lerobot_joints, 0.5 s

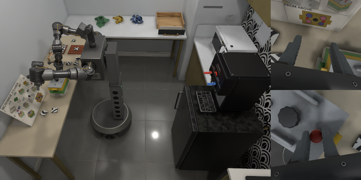R joints 106 5 -106 115 -62 -10 -24, 464 23 174, 25 23 -94, 68 -73 0, 23. L joints 117 31 -123 112 -60 -4 -14, 570 233 203, 34 -1 -94, -4 -100 0, 53. Torso joints 754. Base. Camera -354 1400 1522, 1 -65 -76, -100 -2 0
{"right_j1.pos": 106.5, "right_j2.pos": 4.5, "right_j3.pos": -106.0, "right_j4.pos": 114.8, "right_j5.pos": -62.0, "right_j6.pos": -9.5, "right_j7.pos": -23.7, "right_grip.pos": 21, "left_j1.pos": 117.5, "left_j2.pos": 30.7, "left_j3.pos": -122.8, "left_j4.pos": 112.0, "left_j5.pos": -60.1, "left_j6.pos": -4.4, "left_j7.pos": -13.8, "left_grip.pos": 49, "t1.pos": 754.4, "forward.pos": 0.0, "left.pos": 0.0, "turn_left.pos": 0.0}

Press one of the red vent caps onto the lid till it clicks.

{"right_j1.pos": 104.3, "right_j2.pos": 4.2, "right_j3.pos": -107.2, "right_j4.pos": 114.1, "right_j5.pos": -61.3, "right_j6.pos": -11.8, "right_j7.pos": -24.5, "right_grip.pos": 0, "left_j1.pos": 117.5, "left_j2.pos": 30.7, "left_j3.pos": -122.8, "left_j4.pos": 112.0, "left_j5.pos": -60.1, "left_j6.pos": -4.4, "left_j7.pos": -13.9, "left_grip.pos": 49, "t1.pos": 754.4, "forward.pos": -0.1, "left.pos": 0.0, "turn_left.pos": 0.0}
